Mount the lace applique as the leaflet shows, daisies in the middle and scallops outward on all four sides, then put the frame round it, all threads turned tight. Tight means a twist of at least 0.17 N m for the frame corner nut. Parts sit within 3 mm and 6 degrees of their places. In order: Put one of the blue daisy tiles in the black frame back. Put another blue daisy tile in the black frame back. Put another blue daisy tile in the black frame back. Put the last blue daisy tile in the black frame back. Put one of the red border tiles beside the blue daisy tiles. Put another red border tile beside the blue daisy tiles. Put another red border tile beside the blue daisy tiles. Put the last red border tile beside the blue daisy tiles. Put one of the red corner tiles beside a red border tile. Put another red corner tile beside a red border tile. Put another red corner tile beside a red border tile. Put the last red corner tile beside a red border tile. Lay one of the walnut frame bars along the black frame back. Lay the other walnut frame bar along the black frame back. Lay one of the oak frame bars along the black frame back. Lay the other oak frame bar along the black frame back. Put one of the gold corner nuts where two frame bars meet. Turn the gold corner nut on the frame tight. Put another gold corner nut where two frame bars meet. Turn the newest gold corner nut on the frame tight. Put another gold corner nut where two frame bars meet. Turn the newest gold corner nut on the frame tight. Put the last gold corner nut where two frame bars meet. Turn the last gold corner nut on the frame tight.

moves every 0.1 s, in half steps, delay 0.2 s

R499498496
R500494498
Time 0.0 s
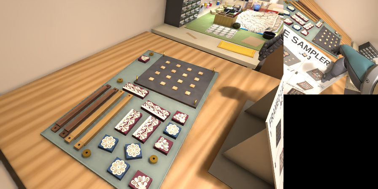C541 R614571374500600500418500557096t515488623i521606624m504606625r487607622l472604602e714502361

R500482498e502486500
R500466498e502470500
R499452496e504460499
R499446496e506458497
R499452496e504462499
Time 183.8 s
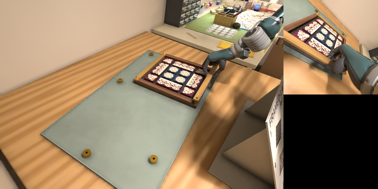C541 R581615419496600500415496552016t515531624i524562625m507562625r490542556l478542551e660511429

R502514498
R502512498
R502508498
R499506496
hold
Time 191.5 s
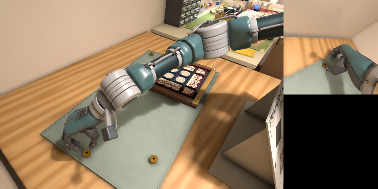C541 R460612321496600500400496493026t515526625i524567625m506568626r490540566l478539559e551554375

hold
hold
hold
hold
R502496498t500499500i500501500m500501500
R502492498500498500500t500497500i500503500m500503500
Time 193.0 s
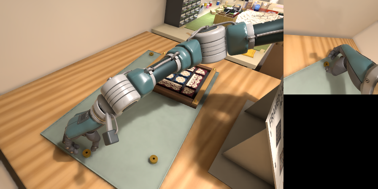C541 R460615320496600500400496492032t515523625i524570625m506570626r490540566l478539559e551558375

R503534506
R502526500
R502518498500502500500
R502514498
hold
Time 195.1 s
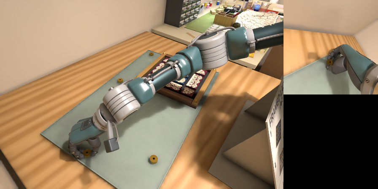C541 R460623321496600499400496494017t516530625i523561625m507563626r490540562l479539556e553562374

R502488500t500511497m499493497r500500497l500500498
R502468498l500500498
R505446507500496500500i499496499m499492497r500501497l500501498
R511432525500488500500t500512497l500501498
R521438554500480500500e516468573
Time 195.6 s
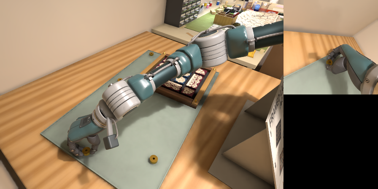C541 R461617322496600499400496493016t516530625i524561625m506562626r490540558l479540553e552560376

R535458584500474500500m500492497r499501499l500501499e533474595
R544478605500468500500t500513497i499495499e550484602
R547492613500464498500t500513496m500491496r500501499l500501499e559488597
R546498615500460498500r500502499e562490585
R546498615498458500500e562492574
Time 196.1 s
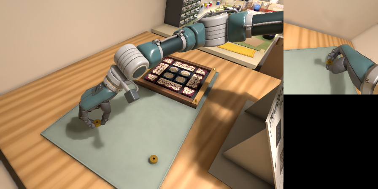C541 R469607345496600499405496468016t516530625i524561626m506562626r490542556l478541551e562554400

R545498613498456500500
R547500613500456500500
R547500613500456500500
R547500613500456500500
R545498611500460500500
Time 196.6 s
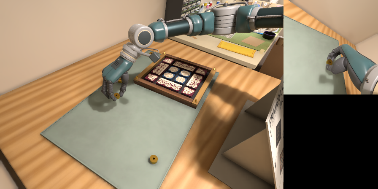C541 R480607373497600497422496437016t516530625i524560626m506562626r490543556l478542551e575553414

R545498609500462500500e516492512
R544498603500466500500e507488509
R538498592500474500500
R532500574502480500500
R523502553502486500500
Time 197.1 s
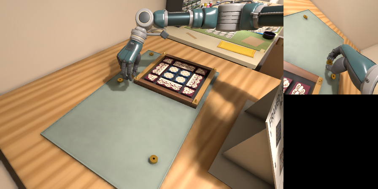C541 R492607403498600495448495415016t516530625i524560626m506562626r490543556l478542551e583552420

R517506534502490500500
R510504517
R505500505
hold
hold
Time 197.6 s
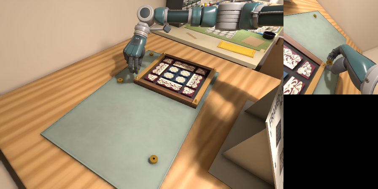C541 R496608414498600496457495410016t516530625i524560626m506562626r490543556l478542551e583551420

hold
hold
hold
R501498496
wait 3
Rt499513497
hold
hold
Re494488501
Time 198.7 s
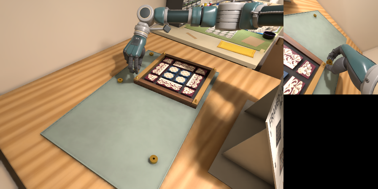C541 R496608414498600496456496410016t515530625i524560626m506562626r490543556l478542551e582551420

Re494480503
R500496498e492474503
Re492470503
Re490468503
R502496498e490470501
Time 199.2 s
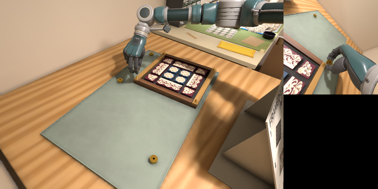C541 R496608414499600496457496410016t515530625i524560625m506562626r490543556l478542551e582546421

Re488472500
Re492474499
Re490474497
Re487476496
R500496498e489480493
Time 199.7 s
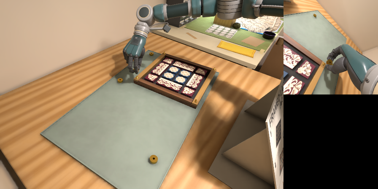C541 R496608414499600496456496410016t515530625i524560625m506562626r490543556l478542551e580538422

Re489490493
hold
hold
hold
hold
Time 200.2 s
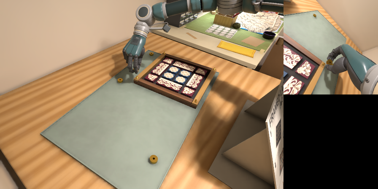C541 R496608414499600496456496410016t515530625i524560625m506562626r490543556l478542551e579534422

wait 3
R504500497t501518495i499494498m500488495
R505504495502500500500t501519494
R507508495m499488494
R507508495502500502500
R506508497e506514501
R505508495502500500500e506518499
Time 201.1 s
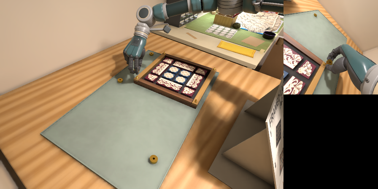C541 R497609414499600497457496410015t515530625i524560625m506562626r490543556l478542551e579535422

R508510497e500512498
R504510497502500500500e499510496
R502508498e493508495
R502508498
R502508498
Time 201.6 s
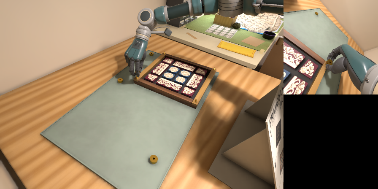C541 R498612414499600498456498410015t516530625i524560625m505561625r490543556l478542551e581537423

R501510496
R501508496
R502506498
R502506498
R502506498
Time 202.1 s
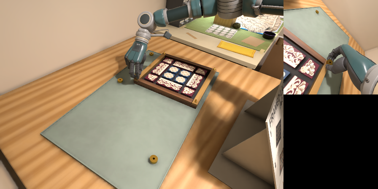C541 R498615414499600498456498410015t516530625i524560625m505561625r490543556l478542551e580539422

R502504498
hold
hold
R504498497
hold
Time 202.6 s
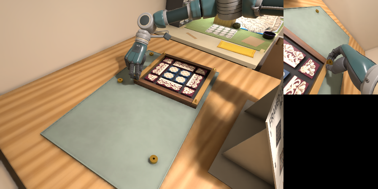C541 R497616414498600498456498410015t516531625i524560625m505562625r490543556l478542551e580539422

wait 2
Rt499518494
hold
R504500497500524500500
R502502500498566500500t499516495
R504500501496588503500e568470541
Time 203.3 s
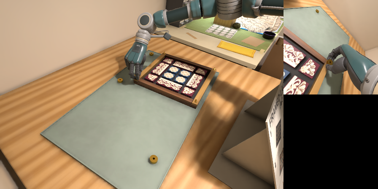C541 R497616414499600498455498411015t515530625i524560625m505562625r490543556l478542551e582539423

R504500501498584502500
R502502502500574502500
R502500500500562502500t502514496m500487495
R502500500500542502500
R502500500500524500500e478456489
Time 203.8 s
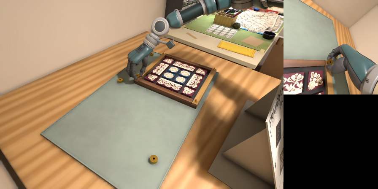C541 R498616414496600498408496461015t514531624i524560625m506563625r490543556l478542551e592526429

R504500499502518500500
R504500499502516500500e478468487
R504500501502516500500e482478488
R502500502500518500500e480480487
R504500499500516498500e482484488
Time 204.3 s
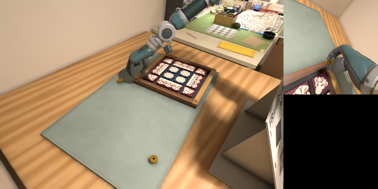C541 R497616414495600499402495481015t515531625i524560625m506563625r490543556l478542551e586516426

R506500499502516498500
R505502495502516500500e509512507
R506502497500518500500
R506502499500518500500
R506502499502518500500
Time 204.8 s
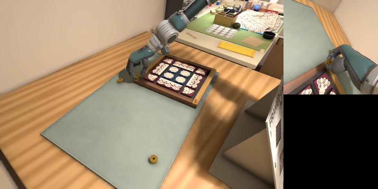C541 R497616414495600500400495496015t515531625i524560625m506563626r490543556l478542551e586515426

R506502499502524498500
R506504499500552498500
R506502499500580500500
R506502499502598500500e468540484
R506502497502606500500
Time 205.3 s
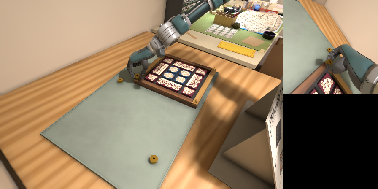C541 R497616414496600501404496528015t515531624i524561626m506563626r490543556l478542551e590526429

R503502496502610500500t498513496i498492497e425524455
R503502496500610498500
R505502495500610498500e419528438
R505502495500610498500
R505502495500610498500e428534427
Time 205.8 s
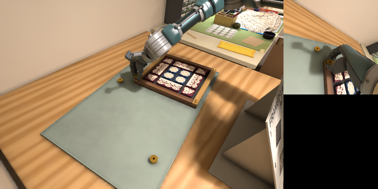C541 R497616414498600504469496595015t516531625i524561625m506563626r490543556l478542551e573532417

R507502493500608498500
R507502491500574498500
R507502491500532498500
hold
R507502491500500498500
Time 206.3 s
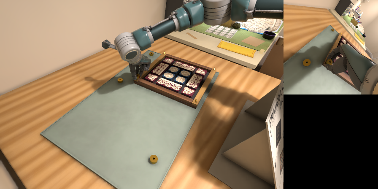C541 R497616414501600504549496587016t516531625i524561625m506562625r490543556l478542551e560539404

Rt497512497i499494498m500491496
R507500491500492498500t499505499i500498500m500496499e498494500
R505494491500480498500t500499500i500501500m500501500
R503486496500446498500
R502478500500406498500t499498500i499501500m500501500
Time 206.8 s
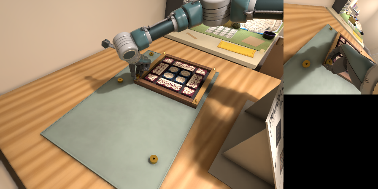C541 R497616414501600504546495589017t518530625i524562626m506562626r490543556l478542551e561537405

R502480502500384500500t499498500i499500500m500502500e570454573
R502492500500380500500t499496500i500503500m500505500e578458568
R502498498500380500500t499494500i500506500m500506500r500499502l500499501e581470562
R502500498500382500500t499496500r500498506l501498505
R502498500500388500500r500498504l500498504e577484546
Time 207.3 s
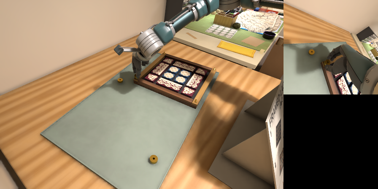C541 R497613414499600504458496591025t517526625i524566626m506567626r490543556l478542551e579527422

R502496502500394502500t499500500r500498506l501498504
R500498500500410502500r500499505l501498503
R500498500498440502500e508476503
R498496500498460502500r500500502l500500502
R500496498500468500500
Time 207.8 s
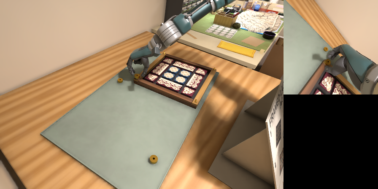C541 R498613414496600501402496520032t516523625i523570626m506570626r490540564l479538557e592522429

R500496500500470500500r500500501e487476492
R500498500500470500500l500501501e491492495
R500500500502470502500
R502500498502470500500
R503500496500464500500
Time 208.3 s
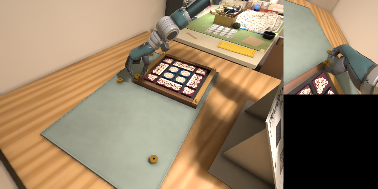C541 R497613415496600500401496490032t515523625i523570626m506570626r490540566l478539559e590518428

R504500497500454500500e530592512
R504500499500448500500e521592503
R504498499500446500500e505574493
R499496496500442500500e483566482
R499496496500424500500
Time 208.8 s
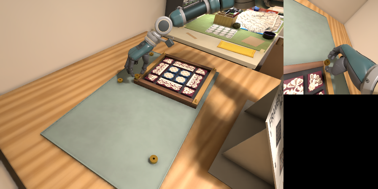C541 R497613415497600498412496453032t515523625i523570626m506570626r490540566l478539559e595537430

R499500496500408500500
R499496494498430502500
hold
R504496497502494500500
hold
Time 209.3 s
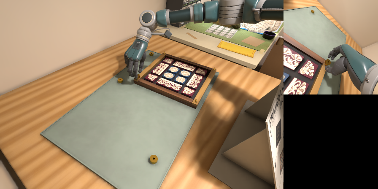C541 R497613414498600495455495411032t515523625i523570626m506570626r490540566l478539559e583546422

Rt500504500i500497500m500497500
R502510498t500507500i500493500m500494500
R504520497t499507500m500494500
R504518497t499506499i500493499m500494499
Rt500506499i500498499m500499499
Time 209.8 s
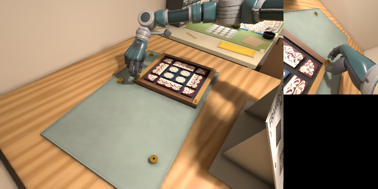C541 R497613415498600496456496410025t516527625i523567626m506567626r490540566l478539559e582546422

Rt500504499i500497499m500497499
Rt501509497i499495498m500495498r500500498l501500499
R502500498500504500500t501513496i499492498m500492497r500500497l501500497
R502500498500512500500t501514496i499491498m500491497r500500497
R502498498500526500500i499492498r500500497l501500497
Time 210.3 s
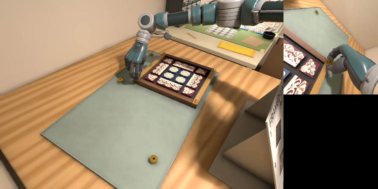C541 R497616415498600496455496411016t516532624i524563625m506564625r490540564l479539558e582547421

R504500497500542500500r500500497
R504500499502558500500r500500497l501501498e553484531
R502500500502568500500r500500497l500500498
R502500502502572502500
R502500502500564502500r500501497l500500498e525460519
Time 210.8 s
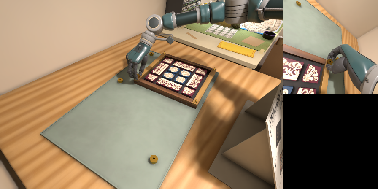C541 R498616414497600498422496437016t515532624i524562625m507564626r490540560l479540554e594544428

R502500502500554500500
R502500502502546500500
R502500500502544500500r499501499l500501499e490454501
R502500502500544500500
R502500502500546500500
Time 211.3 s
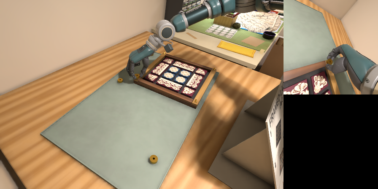C541 R498616414496600499402496481016t515532624i524562625m507564626r490541557l479540552e596533431

R504500499502550500500r500502499l500501499
R504502501502554500500
R502502502502558500500
R502502502502566498500
R502502502502588498500e457520479
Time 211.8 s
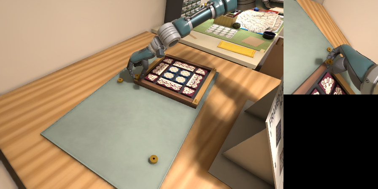C541 R497616414495600501404495527016t515532624i524562625m507564626r490543556l478541551e596534431

R502502502502608500500
R502500502502616500500
R502502502502616498500e411528441
R502502500502616498500
R502500500502614498500
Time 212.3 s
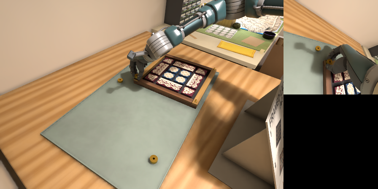C541 R497616414497600503465496594016t516531625i524562625m507563625r490543556l478541551e579541421

R502500500502614498500e422528417
R504502497502596498500
R506502497500554498500
hold
R506500497
